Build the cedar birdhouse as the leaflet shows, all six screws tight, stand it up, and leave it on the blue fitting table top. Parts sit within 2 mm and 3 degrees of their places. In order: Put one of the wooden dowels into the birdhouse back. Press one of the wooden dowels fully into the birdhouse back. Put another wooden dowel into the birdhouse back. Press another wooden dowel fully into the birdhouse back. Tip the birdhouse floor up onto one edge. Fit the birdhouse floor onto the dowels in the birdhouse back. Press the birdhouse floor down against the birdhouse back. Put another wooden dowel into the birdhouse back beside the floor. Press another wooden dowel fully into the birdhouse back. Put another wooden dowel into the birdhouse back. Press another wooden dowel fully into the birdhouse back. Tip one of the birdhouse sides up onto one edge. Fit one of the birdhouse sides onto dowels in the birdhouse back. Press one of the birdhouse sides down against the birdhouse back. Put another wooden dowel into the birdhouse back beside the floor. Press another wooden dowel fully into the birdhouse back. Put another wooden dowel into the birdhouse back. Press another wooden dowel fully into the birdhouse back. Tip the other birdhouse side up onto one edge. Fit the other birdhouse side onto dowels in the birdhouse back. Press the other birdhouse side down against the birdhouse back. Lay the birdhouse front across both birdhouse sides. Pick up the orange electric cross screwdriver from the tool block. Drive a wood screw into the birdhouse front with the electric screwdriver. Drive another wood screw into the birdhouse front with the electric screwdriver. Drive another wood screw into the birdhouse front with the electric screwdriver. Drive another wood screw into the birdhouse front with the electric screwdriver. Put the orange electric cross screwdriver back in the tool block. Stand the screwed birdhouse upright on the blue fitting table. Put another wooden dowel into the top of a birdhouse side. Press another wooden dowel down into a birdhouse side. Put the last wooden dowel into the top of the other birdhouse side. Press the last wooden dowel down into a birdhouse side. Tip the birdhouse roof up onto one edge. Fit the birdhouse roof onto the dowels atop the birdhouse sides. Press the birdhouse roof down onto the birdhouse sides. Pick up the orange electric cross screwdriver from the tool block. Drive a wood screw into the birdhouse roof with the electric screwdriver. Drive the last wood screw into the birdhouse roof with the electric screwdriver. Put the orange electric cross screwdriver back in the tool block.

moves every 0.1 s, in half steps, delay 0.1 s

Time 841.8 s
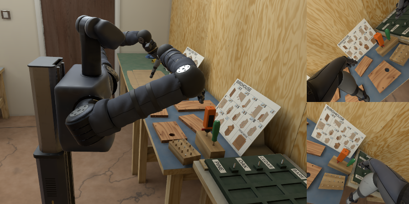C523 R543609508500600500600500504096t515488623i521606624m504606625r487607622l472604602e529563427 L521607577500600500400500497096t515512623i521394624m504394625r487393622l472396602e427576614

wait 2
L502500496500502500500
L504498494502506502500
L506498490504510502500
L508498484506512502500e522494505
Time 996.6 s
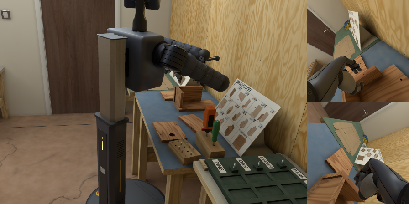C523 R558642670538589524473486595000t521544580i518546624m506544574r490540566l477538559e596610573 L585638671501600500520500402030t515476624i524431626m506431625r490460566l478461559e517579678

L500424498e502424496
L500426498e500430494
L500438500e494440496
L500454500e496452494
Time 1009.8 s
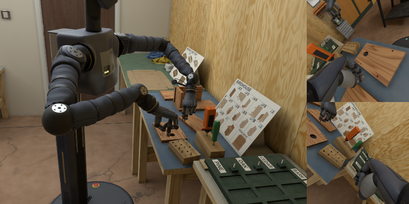C523 R524637480519597485593488535000t521544580i518546624m506544574r490540566l477538559e436595422 L557665581500600500522500598000t515460625i524449626m506445625r490459563l479461557e524581659

L516506586500512502500
L518504586500510500500
L516504588502510500500
L516504588502512500500
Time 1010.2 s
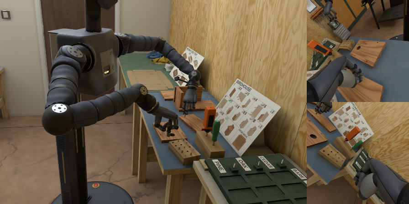C523 R524637480519597485593488535000t521544580i518546624m506544574r490540566l477538559e436595422 L560666600500600500529500596000t515460625i524449626m506445625r490459563l479461557e517582666

L516506586500512500500
L518506586500510500500e492496508
L518504588500510500500
L518504586502512500500
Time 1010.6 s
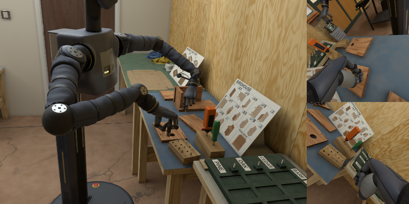C523 R524637480519597485593488535000t521544580i518546624m506544574r490540566l477538559e436595422 L564667619500600499537500593000t515460625i524449626m506445625r490459563l479461557e514582669

L516504586502512500500
L514504582502510500500
L512504568500508500500
L509504550500506500500
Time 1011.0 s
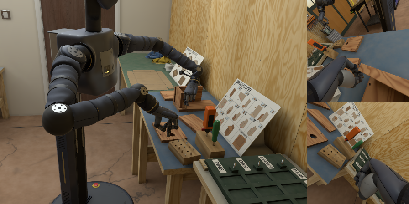C523 R524637480519597485593488535000t521544580i518546624m506544574r490540566l477538559e436595422 L567668637500600500544500590000t515460625i524449626m506445625r490459563l479461557e514583669

L505502528
L502500508502502500500
hold
hold
